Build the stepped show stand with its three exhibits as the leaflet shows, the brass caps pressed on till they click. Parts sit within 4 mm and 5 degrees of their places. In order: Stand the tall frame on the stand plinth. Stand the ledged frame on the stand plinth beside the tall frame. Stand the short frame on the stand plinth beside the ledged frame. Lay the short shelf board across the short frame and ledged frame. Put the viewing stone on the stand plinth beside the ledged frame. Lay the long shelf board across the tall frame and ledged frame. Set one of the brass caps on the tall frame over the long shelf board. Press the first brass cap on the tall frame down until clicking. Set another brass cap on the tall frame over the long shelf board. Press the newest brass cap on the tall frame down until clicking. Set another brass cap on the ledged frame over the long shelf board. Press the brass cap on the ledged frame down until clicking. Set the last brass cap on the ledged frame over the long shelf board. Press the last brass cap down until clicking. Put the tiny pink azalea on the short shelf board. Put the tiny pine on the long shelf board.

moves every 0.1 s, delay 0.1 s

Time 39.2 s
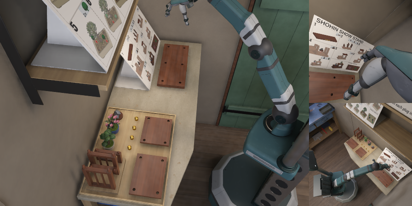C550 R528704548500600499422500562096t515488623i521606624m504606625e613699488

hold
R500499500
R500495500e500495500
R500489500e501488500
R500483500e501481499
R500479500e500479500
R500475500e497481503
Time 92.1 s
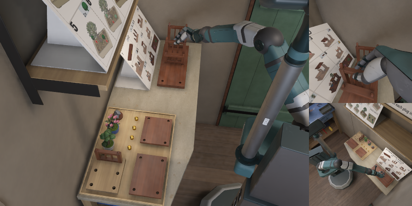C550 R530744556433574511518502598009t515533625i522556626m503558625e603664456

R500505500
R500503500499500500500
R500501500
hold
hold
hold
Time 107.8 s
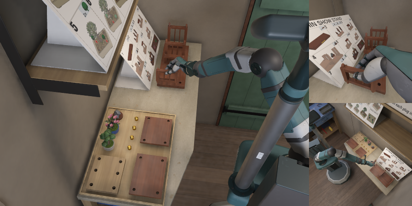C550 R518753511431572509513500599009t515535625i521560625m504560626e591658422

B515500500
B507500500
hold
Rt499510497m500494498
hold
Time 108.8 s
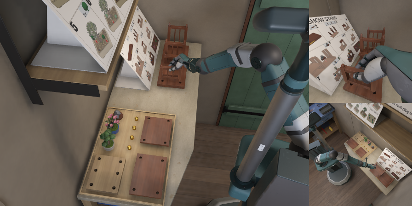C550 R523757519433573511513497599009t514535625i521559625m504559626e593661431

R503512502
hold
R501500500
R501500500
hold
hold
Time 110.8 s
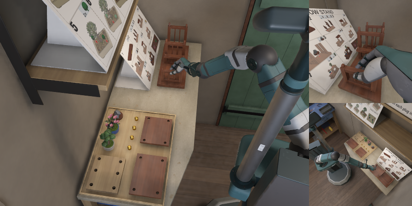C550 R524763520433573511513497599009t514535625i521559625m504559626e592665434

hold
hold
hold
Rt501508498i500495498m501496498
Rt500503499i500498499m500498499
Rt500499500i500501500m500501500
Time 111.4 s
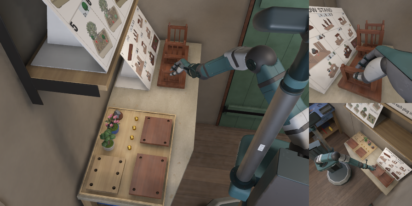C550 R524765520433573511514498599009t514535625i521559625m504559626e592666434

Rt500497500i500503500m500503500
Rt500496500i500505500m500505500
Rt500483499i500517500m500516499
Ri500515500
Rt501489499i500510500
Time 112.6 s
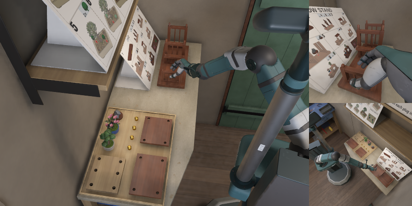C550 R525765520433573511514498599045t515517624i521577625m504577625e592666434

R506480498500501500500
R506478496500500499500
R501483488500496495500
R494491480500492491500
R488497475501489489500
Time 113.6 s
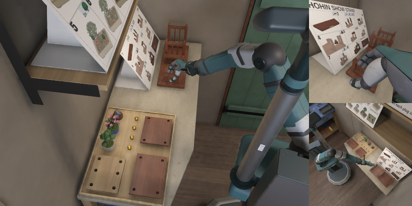C550 R521757504450587499490495599045t515517624i521577625m504577625e593655424

R484504472501485489500
R484504473501485489500
R484503473501485489500
R485503473501485490500
R485503472501485490500
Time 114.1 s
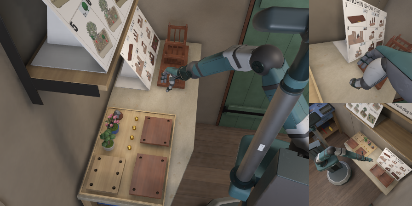C550 R514760488472596491461498592045t515517624i521577625m504577625e589654419

R485504472501485490500
R485504472501485490500
R485504472501484490500
R485504472502484491500
R485504472502484491500
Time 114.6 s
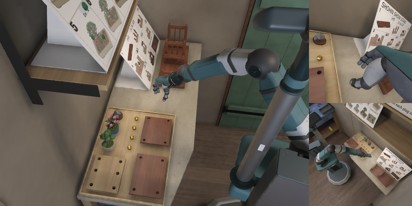C550 R508762474493599488437505578045t515517624i521577625m504577625e584654415

R485504471501483491500
R485504472501483491500
R485504472501483491500
R485504471501483492500
R485504471501483492500
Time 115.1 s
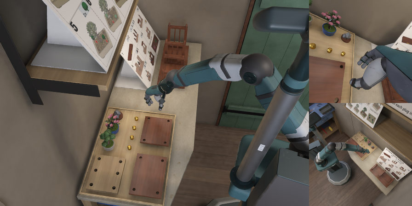C550 R501764460512599492418515556045t515517624i521577625m504577625e579656410

R486504471501483492500
R486505472501483492500
R487505472501483493500
R488504475501484494500
R490503479501487494500
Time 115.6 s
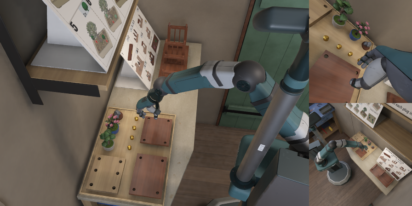C550 R495766447526597500408525532045t515517624i521577625m504577625e574659407

R492502484501490496500
R494501488500493497500
R497501493
R499501497500499500500
hold
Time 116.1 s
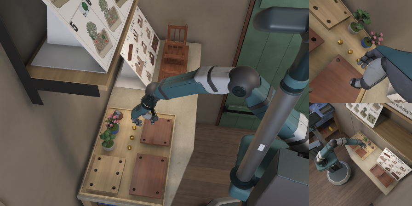C550 R492768440532594506406531517045t515517624i521577625m504577625e570661404

hold
R500510501
R500520502
R500523502
R501519500
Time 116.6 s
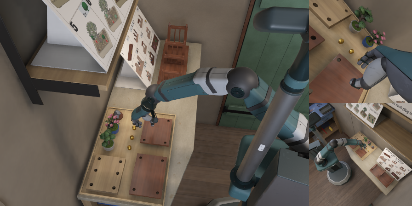C550 R492773440532595506406531517045t515517624i521577625m504577625e568665405

R506514499
R511510498500500500500
R516505498
R519501497
R520500496500500500500
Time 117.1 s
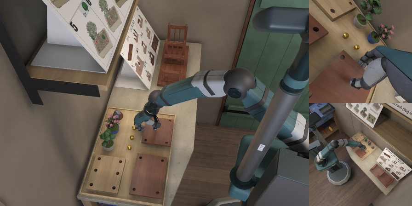C550 R497779440532595506406531517045t515517624i521577625m504577625e569663405

R519499496
R513494498m501500501
R506489500
R502491500
hold
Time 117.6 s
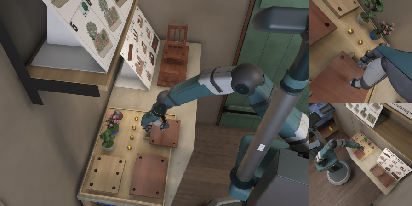C550 R503776439532595506406530517045t515517624i521577625m504577626e573659404

R500500500500500500500
hold
R500498500t500505500i500494500m499494499
R501491500499502500500t500510500i500490500
R502484500499504500500t500504500i500495500m500494499
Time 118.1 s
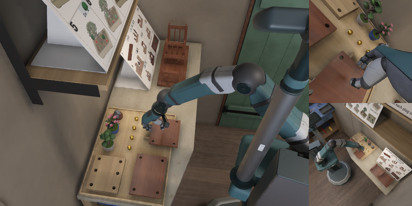C550 R503775439532594506406531517040t515519624i521574625m504574625e573658404

R505484501497508501500t500503500i500496500m500495500
R508489501496513501500t500502500i500498500
R510495501495516502500
R511499500495518502500t500499500m501500500
R511500500494519502500t500506499i500495499m500497499
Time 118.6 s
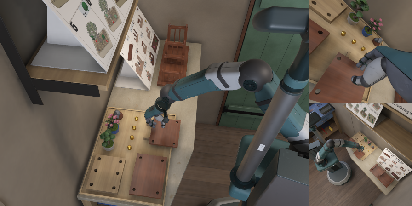C550 R507770439530595494411530534028t515525624i521568625m504568625e577654404

R511501500494519502500t500502500i501500500m500499500
R512501501495518502500t500507499i500496499m500498499
R512501501495518502500t500498501i500502501m500501501
R512500500495518502500t500498501
R512501500494518501500
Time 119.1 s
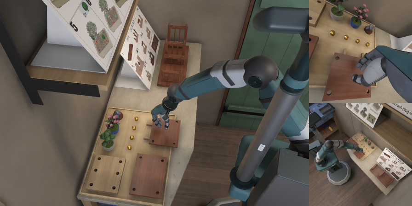C550 R512770438521595475426532559023t515528624i521566625m504567625e580651404

R512501500494519501500i500501500
R512501501495519502500
R512501500495518502500
R512501500495518502500
R512501500495518502500
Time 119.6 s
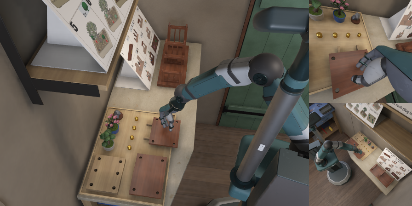C550 R518771437506592460451537579026t515526625i521567626m504568626e584649404

R511500500495518502500
R511501500495518502500
R511501500495518502500
R510501500495518502500
R509501499495518502500
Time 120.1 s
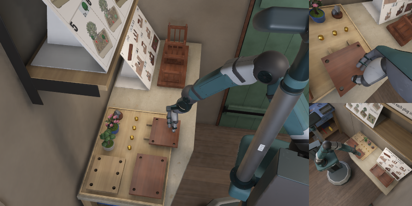C550 R522771437490588454475542587026t515526625i521567626m504568626e587647404

R509501499495518502500
R509501500496518502500
R508501500496518502500
R508501500496517502500
R507501499496517501500
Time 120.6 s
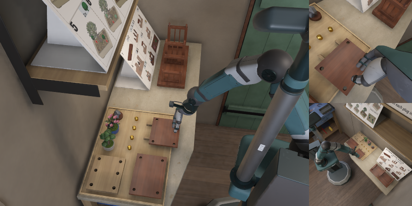C550 R526771436471584453502549587026t515526625i521567626m504568626e589645404

R507501499495517501500
R507501499496517502500
R506501499496517502500
R506501499496517502500
R505501499496517501500
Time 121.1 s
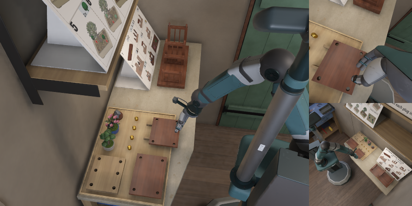C550 R528772436455579459526556578026t515526625i521567626m504568626e591644403

R505501499496517501500
R505501499496517501500
R504501499496516502500
R504501499496516502500
R503501499496516501500
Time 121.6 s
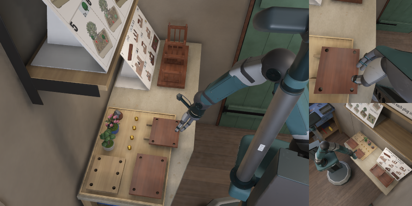C550 R530772436441575469546562563026t515526625i521567626m504568626e592643403

R503501499496516501500
R502501499496516501500
R502501499496517502500
R502501499497516502500
R502501499497516501500
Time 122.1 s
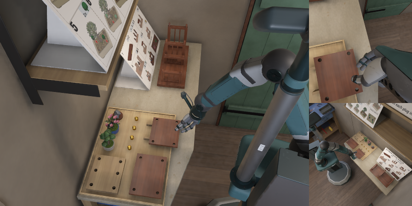C550 R531772436432572483561567542026t515526625i521567626m504568626e592643402

R501501498496516501500
R501501498496516501500
R501501498496516501500
R501501499497516501500
R501501499497516501500
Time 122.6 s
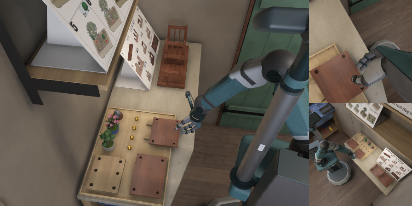C550 R531773436428570499568571519026t515526625i521567626m504568626e591643401

R501501499497515501500
R501500499497514501500
R501500499497513500500
R500500499498510500500
R500501499499507500500
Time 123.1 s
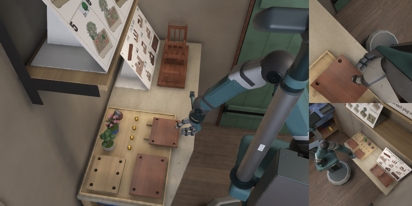C550 R532773436429569515569572496026t515526625i521567626m504568626e590643400

hold
R500500499500501500500
hold
hold
R500509500
R499518500
